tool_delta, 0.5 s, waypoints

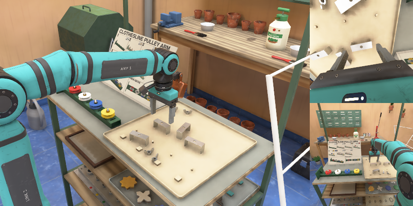R 38 594 950, 0 100 0, -71 0 70, 85. Camera 667, 1 49 87, 100 -2 0

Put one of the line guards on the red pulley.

R500499536500500501500
